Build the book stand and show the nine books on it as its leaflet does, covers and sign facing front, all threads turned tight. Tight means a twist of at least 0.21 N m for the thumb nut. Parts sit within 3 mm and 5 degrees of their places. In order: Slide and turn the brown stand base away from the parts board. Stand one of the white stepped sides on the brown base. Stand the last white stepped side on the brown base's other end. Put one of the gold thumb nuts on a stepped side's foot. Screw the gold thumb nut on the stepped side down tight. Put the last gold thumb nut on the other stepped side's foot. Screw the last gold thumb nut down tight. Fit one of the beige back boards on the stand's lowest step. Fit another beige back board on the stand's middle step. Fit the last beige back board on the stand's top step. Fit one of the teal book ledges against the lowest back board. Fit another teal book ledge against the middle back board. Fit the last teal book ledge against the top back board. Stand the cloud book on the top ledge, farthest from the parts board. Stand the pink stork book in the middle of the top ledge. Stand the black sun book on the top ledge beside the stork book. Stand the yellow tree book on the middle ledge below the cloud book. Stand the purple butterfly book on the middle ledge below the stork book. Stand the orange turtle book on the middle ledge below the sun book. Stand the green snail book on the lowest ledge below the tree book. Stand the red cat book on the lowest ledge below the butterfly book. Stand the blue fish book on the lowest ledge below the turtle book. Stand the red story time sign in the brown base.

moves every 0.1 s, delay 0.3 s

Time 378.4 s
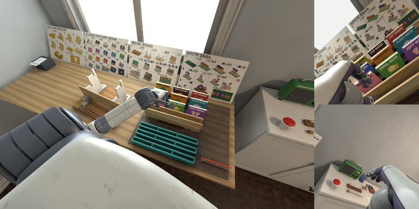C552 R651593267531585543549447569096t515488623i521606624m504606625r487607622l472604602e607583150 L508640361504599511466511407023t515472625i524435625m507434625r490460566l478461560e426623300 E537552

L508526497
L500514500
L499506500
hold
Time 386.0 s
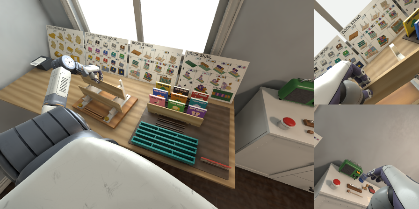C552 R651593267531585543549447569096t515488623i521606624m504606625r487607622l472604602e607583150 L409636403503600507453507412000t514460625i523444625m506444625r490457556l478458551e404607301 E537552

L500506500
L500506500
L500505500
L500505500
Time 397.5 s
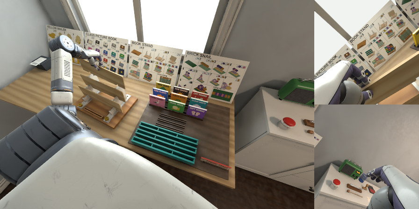C552 R651592267531585543549447569096t515488623i521606624m504606625r487607622l472604602e607583150 L413617412503600507453508412000t514461624i523446626m505445625r489457556l478458551e411604316 E537552

L501502502501500499500
L502503504501499498500
L503503504501499498500
L502502503501499498500
L502503502501499498500
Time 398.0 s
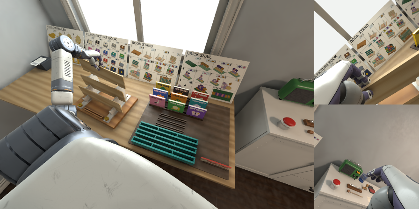C552 R651592267531585543549447569096t515488623i521606624m504606625r487607622l472604602e607583150 L413618412503600508453508412000t514461624i523446626m505445625r489457556l478458551e411604316 E537552

L502503502
L501504502500499499500
L501505502500499499500
L501506501
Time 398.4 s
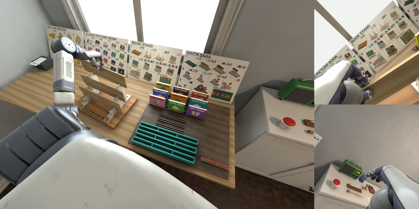C552 R651592267531585543549447569096t515488623i521606624m504606625r487607622l472604602e607583150 L414619414506599509454511412000t514461624i523446626m505445625r489457556l478458551e412605316 E537552

L501505500
L500505500
L500505500
L500506500
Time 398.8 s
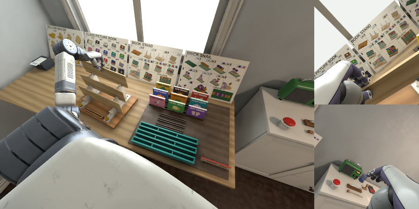C552 R651592267531585543549447569096t515488623i521606624m504606625r487607622l472604602e607583150 L415621415507599509455511411000t514461624i523446626m505445625r489457556l478458551e413605316 E537552

L500506500i498514494m501509496
L500505500
L500505499
L500505499
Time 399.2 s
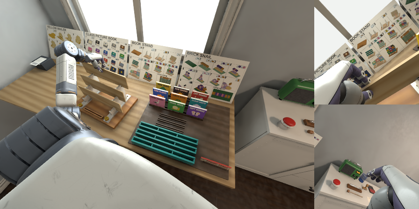C552 R651592267531585543549447569096t515488623i521606624m504606625r487607622l472604602e607583150 L415623415507599509455512411000t514461624i523446626m505445625r489457556l478458551e414606315 E537552

L500506500
L500506500
L500505500
hold
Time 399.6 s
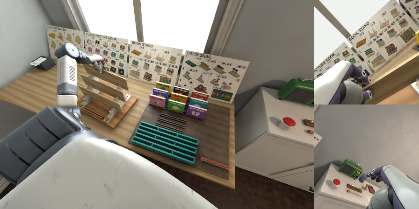C552 R651592267531585543549447569096t515488623i521606624m504606625r487607622l472604602e607583150 L415626414507599509456511411000t515461624i525446626m507445625r489457556l478458551e414607315 E537552

hold
hold
L501502500t501485494i497509496m499505497
Lt500496499i499502499m500501499
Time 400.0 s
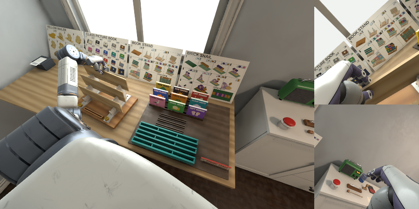C552 R651592267531585543549447569096t515488623i521606624m504606625r487607622l472604602e607583150 L415627415507599510456512411001t515461624i524446626m507446625r489457556l478458551e414607315 E537552

Lt500501500i500498500m500498500
Lt500503500i500497500m500497500
Lt500506500i501492500m500494500r500501501l500500501
L500500500t500511499i500488499m500490500r500502504l501502503
Lt500508500i499492500m499493501l501503504
Lt500504500i499497500m499496500r500501506l500501504
Ll500500503
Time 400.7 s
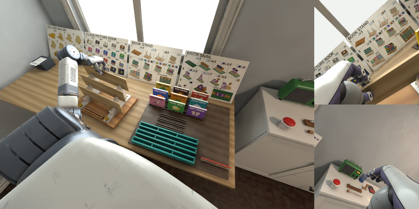C552 R651592267531585543549447569096t515488623i521606624m504606625r487607622l472604602e607583150 L415628415507599509455511411009t515465625i525442626m507442625r490457556l478458551e414608315 E537552

Lt500499500r500500502l500500503
Lr500500502
Lr500500502l501500502
hold
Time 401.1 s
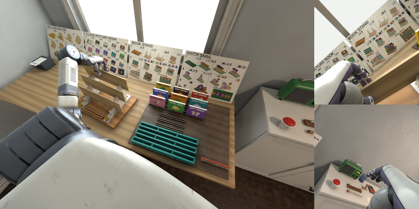C552 R651592267531585543549447569096t515488623i521606624m504606625r487607622l472604602e607583150 L415628415507599509455511411024t515473624i524434626m506434625r490459562l478460556e414608315 E537552

Lr500500502l501500501
hold
Lr500501501
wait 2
L500489500
L501477499i500501500
L503464496t501494498i499504499m500502499r500500499
L507461490500500499500t500497500i500503500m500503500r501500500
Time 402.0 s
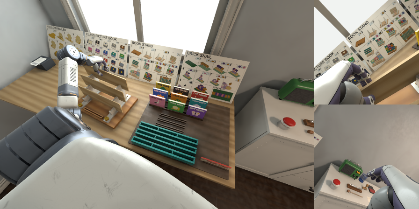C552 R651592267531585543549447569096t515488623i521606624m504606625r487607622l472604602e607583150 L415628415507599509455511411023t515472624i524434626m506434625r490460566l479460559e414607315 E537552

L517467478500499497500t501493498i500504499m500503499r500500499
L528483466500498495500t501486496i499506498m500506498r500500497l500500497e509521482
L535501458500498494500t500499500i500501500m500501500r499500500l500501500
L536512456500498494500t500497499i500503499m500503499r500499499l500500499
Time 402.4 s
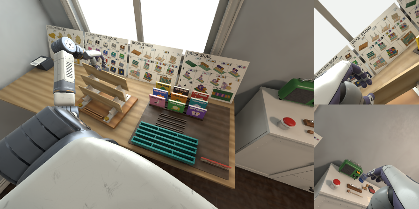C552 R651592267531585543549447569096t515488623i521606624m504606625r487607622l472604602e607583150 L416616413507599510456512411017t515468623i523437625m506436625r490460566l479460559e412605316 E537552

L535519456500498494500t499509503i501496501m500498502r500500502l500500502
L534520457500498494500
L534521458500498494500
L535522457500498494500m500499500
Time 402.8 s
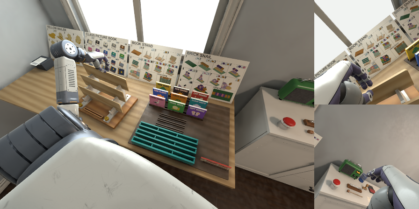C552 R651592267531585543549447569096t515488623i521606624m504606625r487607622l472604602e607583150 L429613398513598511459516410007t516462622i523441624m506439624r490460564l479461558e417615306 E537552

L535521457500498494500e529522453
L535521457500498494500e529518449
L534520458501498494500e514509443
L534520458501498495500e495498437
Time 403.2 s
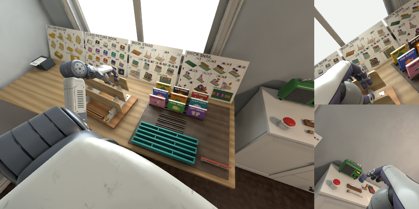C552 R651592267531585543549447569096t515488623i521606624m504606625r487607622l472604602e607583150 L443621381521597513463520409016t515469624i524437625m506438625r490460566l478461560e426626288 E537552

L534520457501498494500e485490436
L534521457501498494500e484484438
L533521458501498494500e485480441
L534520458501498494500e487477445
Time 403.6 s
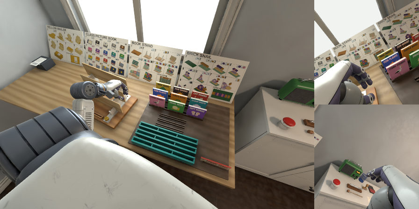C552 R651593267531585543549447569096t515488623i521606624m504606625r487607622l472604602e607583150 L457629365527595515468524408017t515469624i524437625m506437625r490460566l478461560e432631266 E537552

L535520458501498494500e489475449
L534521457501498494500e492474454
L534521457502498494500e495473458
L534521457502498494500e499474462
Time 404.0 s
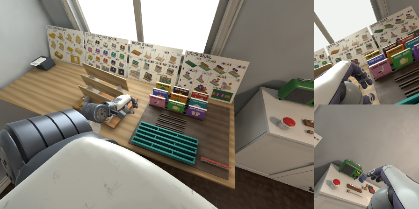C552 R651593267531585543549447569096t515488623i521606624m504606625r487607622l472604602e607583150 L472637348534592517473527408017t515469624i524437625m506437625r490460566l478461560e427623242 E537552

L534520458502498495500e503476466
L534521458501498495500e507478469
L534521458501498494500e511480471
L533523459502498494500e515483474
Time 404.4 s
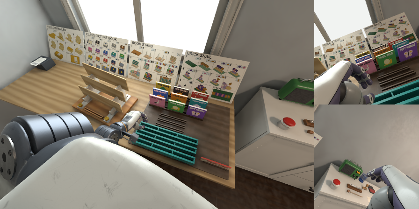C552 R651593267531585543549447569096t515488623i521606624m504606625r487607622l472604602e607583150 L486645331540589521478532408017t515469624i524437625m506437625r490460566l478461560e426613224 E537552

L528529465502498495500e515489481
L522534472501499497500e515496489
L513532484500500498500e510502498
L506526493e505506503
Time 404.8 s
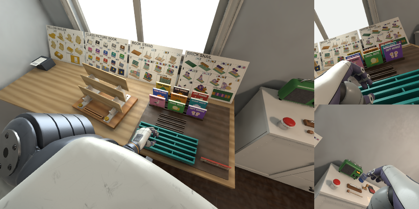C552 R651593267531585543549447569096t515488623i521606624m504606625r487607622l472604602e607583150 L500654315546585525484535408017t515469624i524437625m506437625r490460566l478461560e431605212 E537552

L501515499e501505504
Le499502502
hold
hold
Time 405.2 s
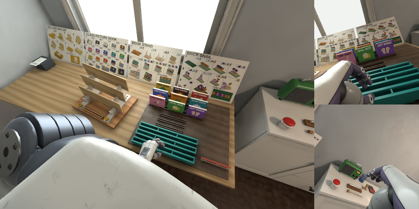C552 R651593267531585543549447569096t515488623i521606624m504606625r487607622l472604602e607583150 L507666307549583526486537408017t515469624i524437625m506437625r490460566l478461560e436605210 E537552

hold
hold
Le496501502
Le493501504
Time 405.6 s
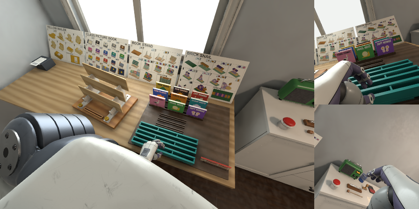C552 R651593267531585543549447569096t515488623i521606624m504606625r487607622l472604602e607583150 L507667307549584526486537408017t515469624i524437625m506437625r490460566l478461560e436605210 E537552

Le492502505
Le492501506
Le491502506
Le489502507
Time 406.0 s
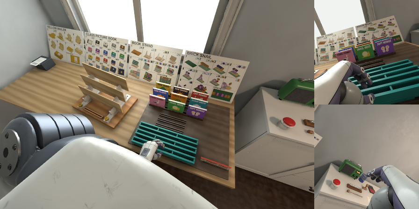C552 R651593267531585543549447569096t515488623i521606624m504606625r487607622l472604602e607583150 L506667307548584526486537408017t515469624i524437625m506437625r490460566l478461560e435605211 E537552

Le487503509
Le485502511
Le483503514
Le479504519
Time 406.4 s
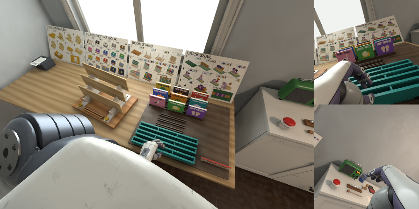C552 R651592267531585543549447569096t515488623i521606624m504606625r487607622l472604602e607583150 L506667307548584526486537408017t515469624i524437625m506437625r490460566l478461560e431606213 E537552

Le474505525
Le471505532
L500504501e476506531
L501511501e486507525
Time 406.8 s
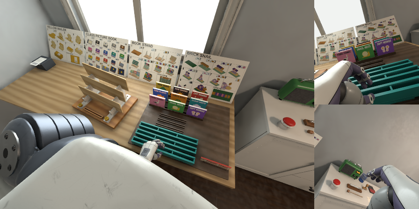C552 R651593267531585543549447569096t515488623i521606624m504606625r487607622l472604602e607583150 L506667307548584526486537408017t515469624i524437625m506437625r490460566l478461560e424607219 E537552

L501516501e493508519
L501517501t500498500m500501500e495508518
L500516500t500495500i500504500m500505500e497506514
L500514500t500495500e501505507
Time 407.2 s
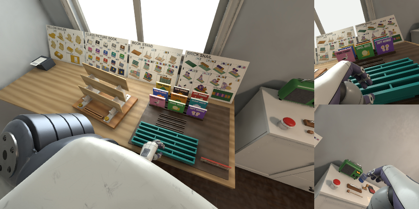C552 R651593267531585543549447569096t515488623i521606624m504606625r487607622l472604602e607583150 L507670307549583526486537408017t515469624i524437625m506437625r490460566l478461560e415610230 E537552

L500509499t500495500i500504500m500505500e503503502
L500505499t500495500i500504500m500499500
Lt500501500i500504500
Lt500495498i499502499m499505498
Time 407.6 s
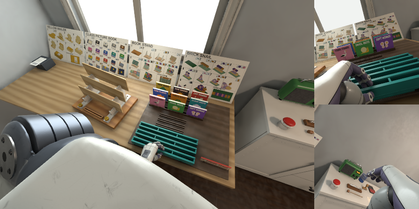C552 R651592267531585543549447569096t515488623i521606624m504606625r487607622l472604602e607583150 L507675308549583526486537408009t515464625i524441625m507440625r490460566l478461560e414612235 E537552

Lt501487495i498506497m499509497r500500498l501500498
Lt502480492i497510496m499511496r500500497
Lr500500497l501500497
Lr500500497
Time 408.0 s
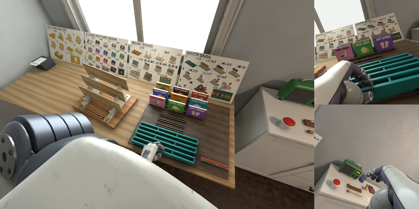C552 R651593267531585543549447569096t515488623i521606624m504606625r487607622l472604602e607583150 L507675308549583527486538408007t515463624i524441625m507440625r490460566l478461559e414612235 E537552

Lr500500497l501500498
Lr500500497l500500498
Lr500500497l500500498
hold
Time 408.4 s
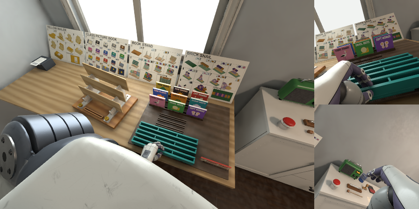C552 R651593267531585543549447569096t515488623i521606624m504606625r487607622l472604602e607583150 L507675308549583527486538408005t515461624i523442625m507440625r490460562l479461556e414612235 E537552

Lr500499497l500499498
L500502500
L500493500
L500480501m499511495r500499499l500499499
L502462503
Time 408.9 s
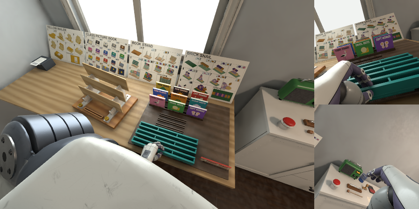C552 R651592267531585543549447569096t515488623i521606624m504606625r487607622l472604602e607583150 L507675308549583527486538408005t515461624i523442625m507440625r490460558l479460553e414612235 E537552

L503450505e484493513
L508445512m499511495r499498499l500499499e486500524
L512447520e493509533
L518452529e502519542
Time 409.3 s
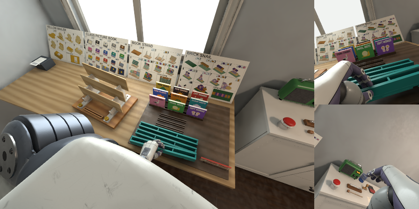C552 R651592267531585543549447569096t515488623i521606624m504606625r487607622l472604602e607583150 L507665308548584526486537408005t515461624i523442625m506441625r490459557l478459552e411610235 E537552

L521459534e511525548
L524465540e520528554
L524471544501501500500
L525477548
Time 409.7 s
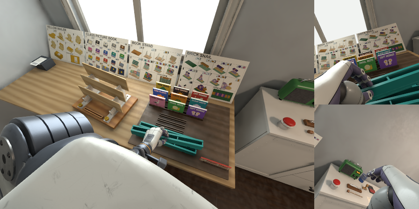C552 R651592267531585543549447569096t515488623i521606624m504606625r487607622l472604602e607583150 L512645317548584526486536408005t515461624i523442625m506441625r490457556l478458551e408613247 E537552

L524481550500501500500
L523485553500501500500e528510556
L520487554t500482493i499510496e524503555
L516488556501501500500
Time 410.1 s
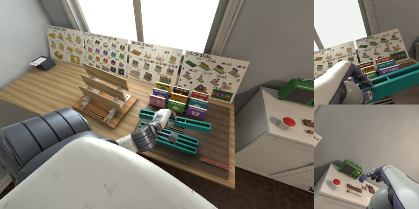C552 R651593267531585543549447569096t515488623i521606624m504606625r487607622l472604602e607583150 L522635335549584526485537408005t515461624i523442625m506441625r490457556l478458551e417624269 E537552

L513488556
L507488556500501500500
L501488556500502499500
L491488555e493479538
